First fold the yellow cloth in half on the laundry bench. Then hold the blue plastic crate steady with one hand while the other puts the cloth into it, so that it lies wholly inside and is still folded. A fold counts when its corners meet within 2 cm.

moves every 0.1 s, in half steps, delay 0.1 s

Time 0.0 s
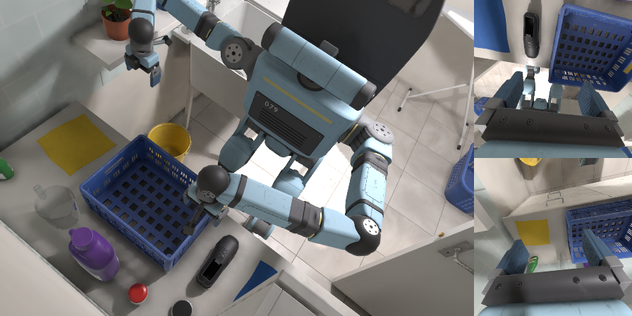C557 R466722455500600500581500442094e464700552 L523721337500600500418500558094e620689315

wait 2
R497502500502502499500
R493502501500504497500
R488504501501508494500e507484505
R487506503502512493500e507478502
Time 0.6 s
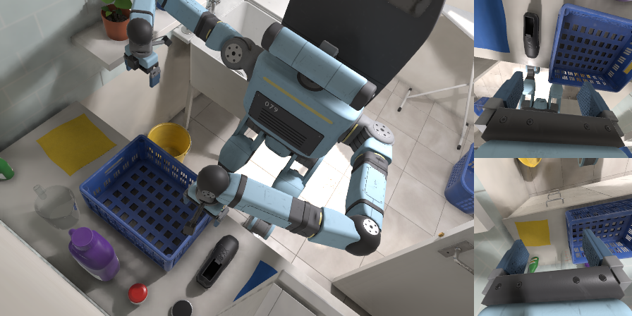C557 R465722455501600500580499441094e464700552 L523721337500600500419500558094e620689315

R484508502504514492500e505480503
R477510503504516489500e506476501
R471512502504520489500e506474501
R468514502506522488500e505468496
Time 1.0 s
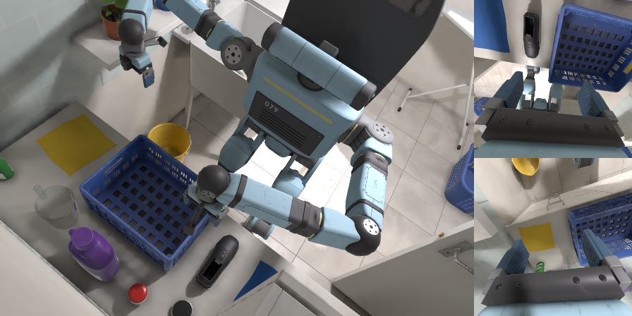C557 R461724455508600503573496432094e466695552 L523721337500600500418500558094e620689315

R465514504506526488500e506464495
R461514502506528488500e505462493
R457516503507530489500e504458489
R452518504509532488500e502456483
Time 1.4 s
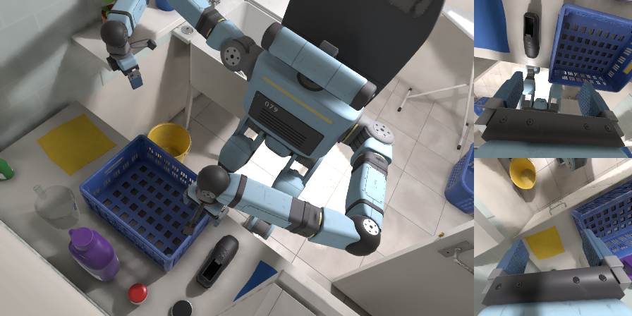C557 R454727456519598504558493419094e467688551 L523721337500600500418500558094e620689315

R448518502509534488500e501452479
R444518500509536493500e501448472
R442518500509538495500e498448466
R439518497509538495500e495454461
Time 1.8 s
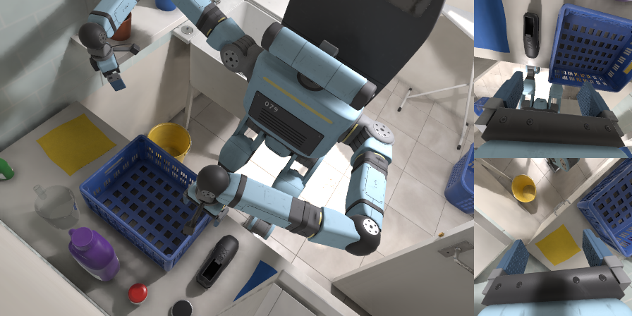C557 R442731456528596505534495406094e467677546 L523721337500600500418500558094e620689315

R436520497509538498500e493454452
R434522493510538500500e492454445
R433520489510538503500e487458439
R432520485511536504500e487464434
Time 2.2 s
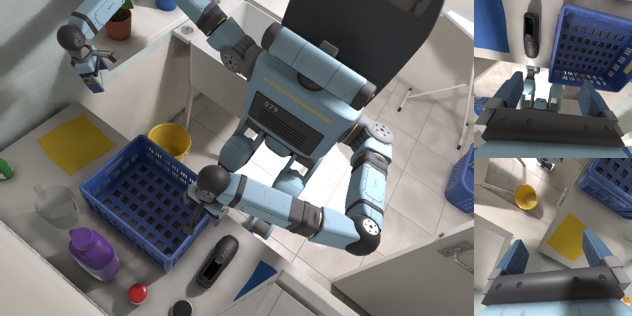C557 R428736455532595504504502400094e465667535 L523721337500600500418500558094e620689315

R431522483511534507500e484470428
R433526479509534508500e485476426
R433526473507532509500e484482421
R435526469509528511500e483490420
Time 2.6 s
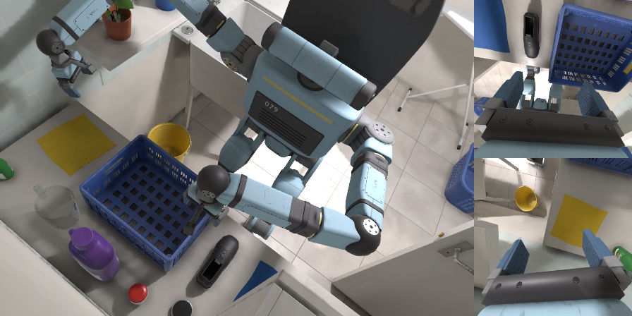C557 R412741451529596503477510403094e462660519 L523721337500600500418500558094e620689315

R439528464507526512500e483498420
R442532462505524513500e484504418
R445534459505522513500e485510420
R451534457504520512500e485514423
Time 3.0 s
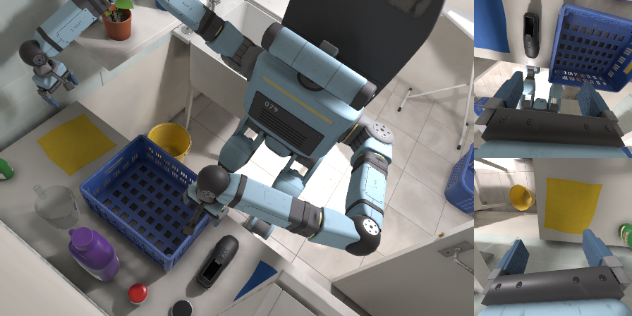C557 R398747443521598503456512411094e458659500 L523721337500600500418500558094e620689315

R457534455503518510500e486520427
R461536454501516512500e488524433
R465538456501514512500e493524437
R471536457501512512500e493526442
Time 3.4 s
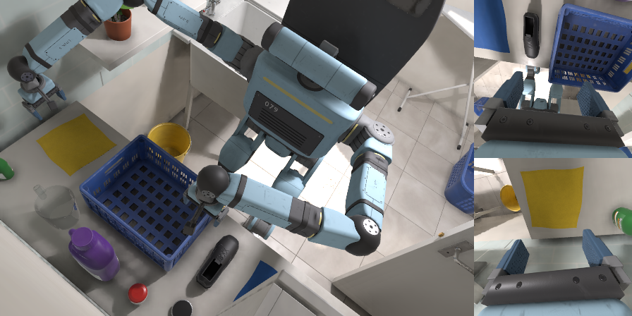C557 R389755433514599504443511419094e455664483 L523721337500600500418500558094e620689315

R476534460500510510500e493526449
R482532464501508507500e495526455
R485528468501506507500e498522461
R488526471499504506500e500520467
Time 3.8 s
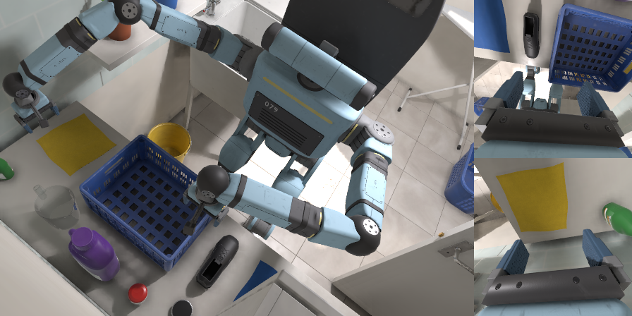C557 R383763424507600504436508424094e454670471 L523721337500600500418500558094e620689315

R490520477499504506500
R494516482
R496510488498502501500
R498506494498502501500
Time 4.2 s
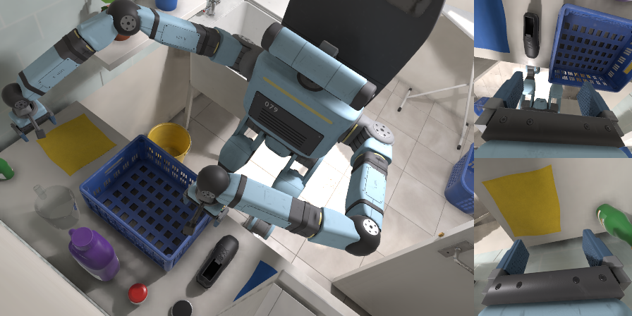C557 R381768418504600504433505426094e453675465 L523721337500600500418500558094e620689315

hold
hold
hold
R500504500 L500504500
R500514500e500512497 L500514500e500514500
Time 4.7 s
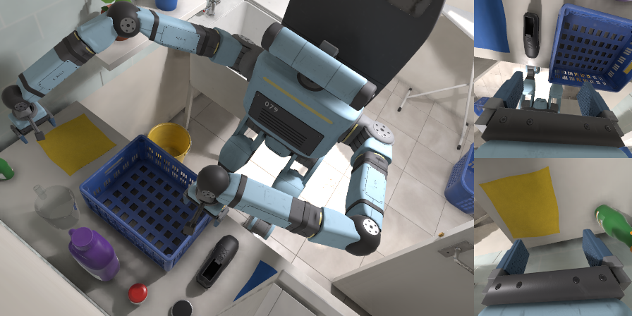C557 R381769418503600503433504426094e453675464 L523721337500600500418500558094e620689315

R500526500e502526499 L500526500e500526500
R500538500e500536500 L499536498e500536500
R500546500e499542498 L499544498e500542500
R500552500e499546498 L500552500e502546499
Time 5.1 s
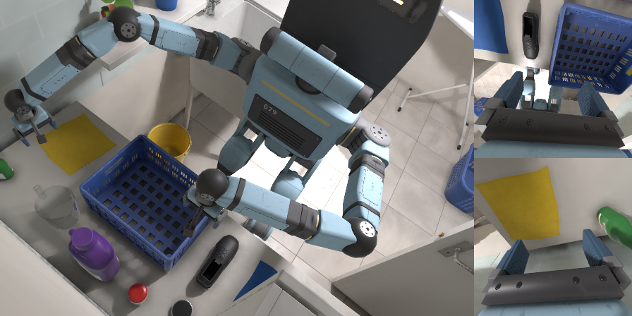C557 R381774418503600503433504426094e453681464 L523726337500600500418500558094e620694315

R500544500e499544498 L500546500e502544499
R500538500e500540500 L500538500e500540500
R500538500e500538500 L501536502e500538500
R500536500e500536500 L501536502e500536500
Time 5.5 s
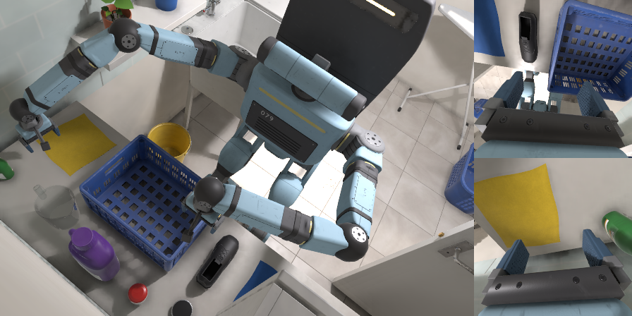C557 R381785418503600503433504426094e453690464 L523737337500600500418500558094e620704314

R500538500e500536500 L500538500e500536500
R500536500e500536500 L500538500e500536500
R500534500e501536502 L500534500e500536500
R500538500e500538500 L500538500e500538500
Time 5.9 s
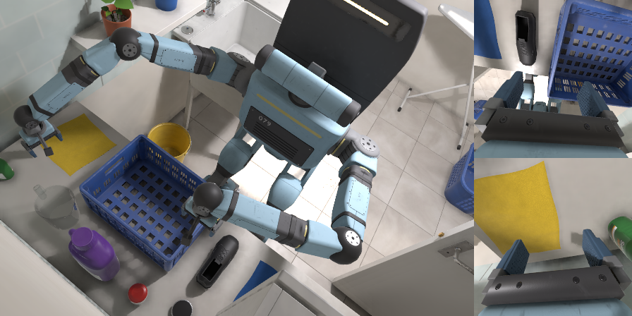C557 R381793418503600503433504426094e453699464 L523745337500600500418500558094e620713314

R500538500e500538500 L500538500e500538500
R500538500e500538500 L499538498e500538500
R500536500e501538502 L500536500e500538500
R500538500e500540500 L501538502e500540500
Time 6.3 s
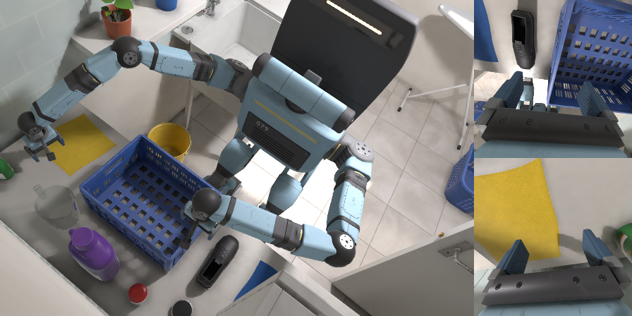C557 R381802418503600503433504426094e453707464 L523754337500600500418500558094e620721314

R500538500e500540500 L500538500e500540500
R500534500e501536502 L499534498e498536501
R500522500e501526502 L500522500e500526503
hold
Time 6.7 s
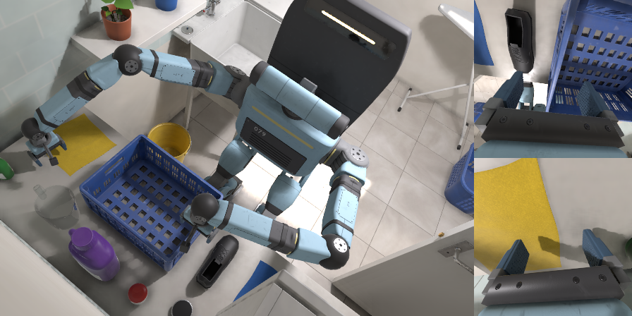C557 R381810418503600503433504426094e453716464 L523762337500600500418500558094e620730315

hold
hold
hold
hold
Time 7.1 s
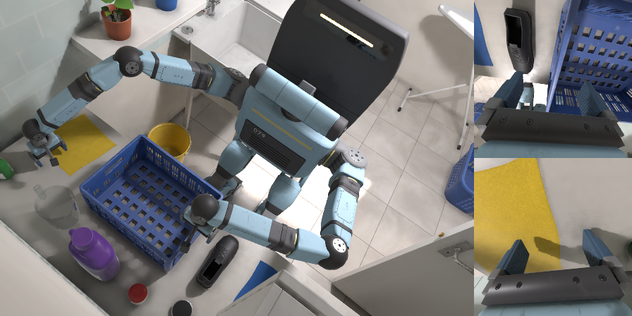C557 R381811418503600503433504426094e453717464 L523763337500600500419500558094e620731315

R500502500500500500460
R498502497500500500460
R495504494500500500460
R494506492500500500460e496514498
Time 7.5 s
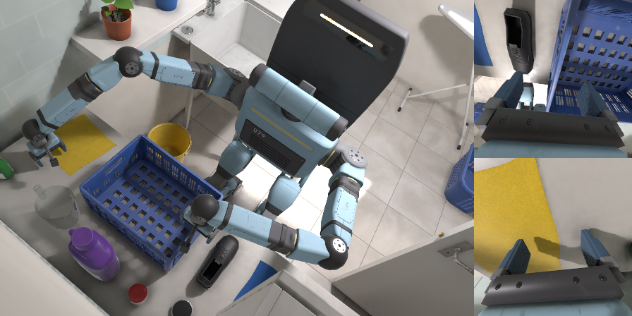C557 R380811417503600503433504426078e453718464 L523763337500600500418500558094e620731315

R494506492500500500474e496514501
R496508495e495512504
R499510498e495510507
R501512502e495510509
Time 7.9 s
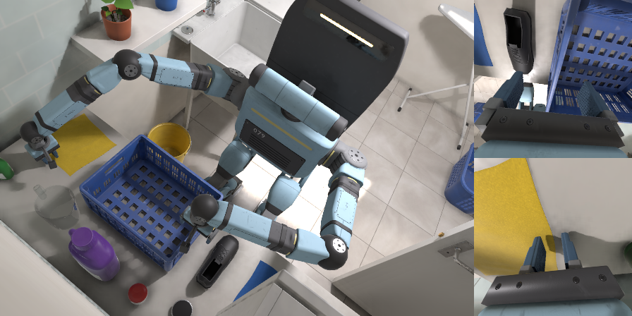C557 R379812416503600503433504426030e452721464 L523763337500600500419500558094e620731315

R500512500e496510508
R500512500e495512509
R500510500e495510509
R500500500
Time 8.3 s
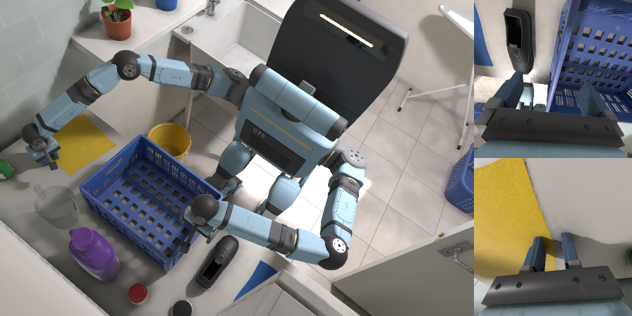C557 R379815416503600503433504426030e451723466 L523763337500600500418500558094e620731315

hold
hold
hold
hold
hold
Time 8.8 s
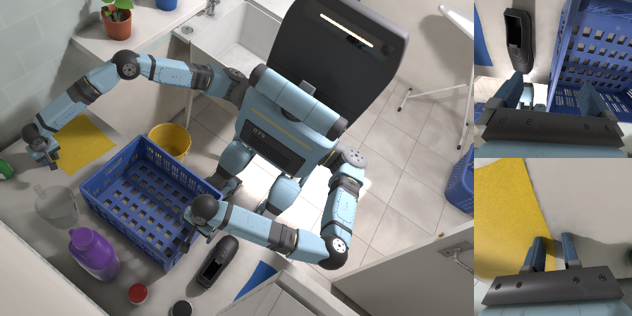C557 R379815416503600503433504426030e451723466 L523763337500600500418500558094e620731315

R500502500
R500504500
hold
hold
hold
R500506500500498500470
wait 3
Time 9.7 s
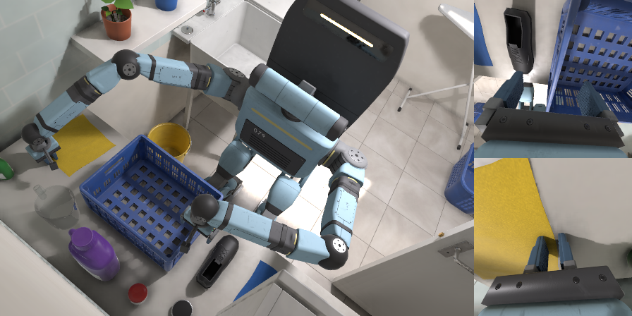C557 R379815416503600503433504426011e451723466 L523763337500600500418500558094e620731315

hold
hold
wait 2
R502490506490500510500
R507468512480500520500
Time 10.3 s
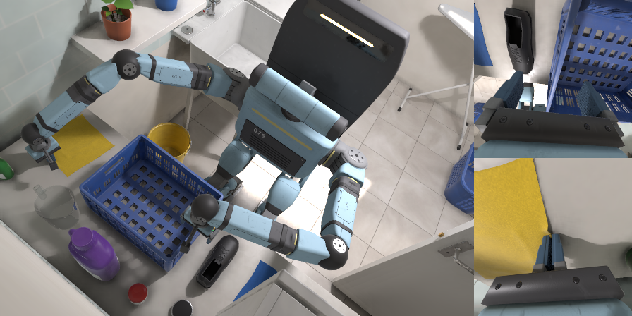C557 R379814415503600503433504425003e451723466 L523763337500600500418500558094e620731315

R520456525476500524500
R533454535474500523500
R551466552482500516500
R562480566492500509500
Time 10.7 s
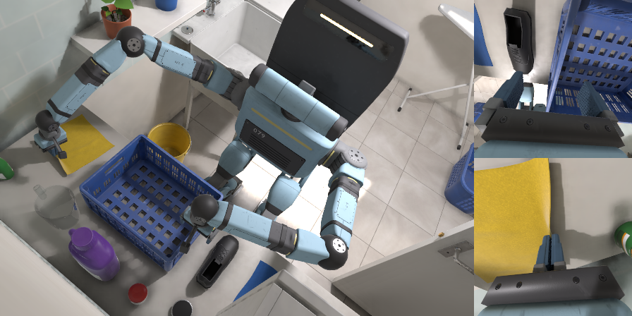C557 R384806421486598485435480427002e454708483 L523763337500600500418500558094e620731315

R568494574503500508500
R569506578512500509500e538446539
R566514575521500504500e527466535
R564522572529502498500e516484530 L500500500
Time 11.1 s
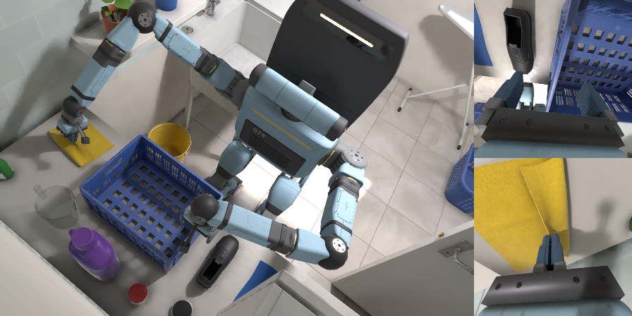C557 R398804437478596485437474427002e462694497 L523763337500600500419500558094e620731315

R554524562528504496500e507496525
R544522549522504496500e501504527
R536520543519504495500e497508522
R531518537518502494500e499502506
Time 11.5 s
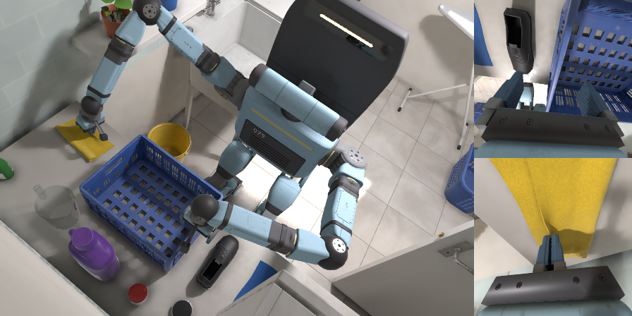C557 R411809450480598503435489424002e465693504 L523763337500600500419500558094e620731315

R523516526515502493500e498502494
R513514513509502495500e495504491
R505510506505502496500
hold
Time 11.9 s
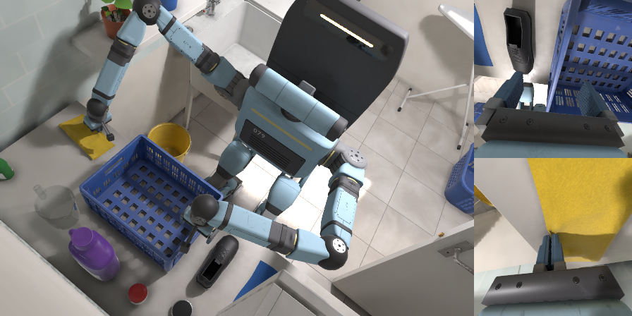C557 R416812456483598514434499425002e464693504 L523763337500600500418500558094e620731315

hold
hold
R499500498504500502520e501500494
R500498500507500505500e500498490
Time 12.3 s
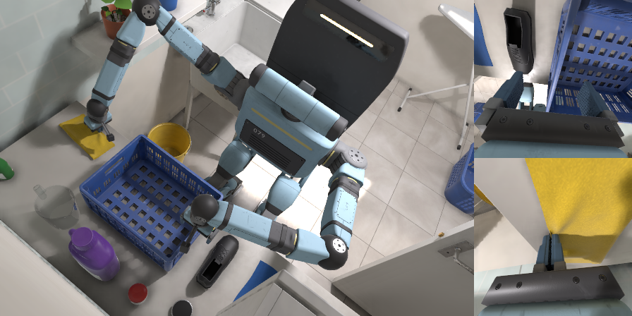C557 R416813457484598515434501425002e464694504 L523763337500600500418500558094e620731315

R502498503508500507500e501498494
R504492505507500505500e501498504
R506482508505500503500e504500525
R509470508504502502500e508498537 L498500497500500500466
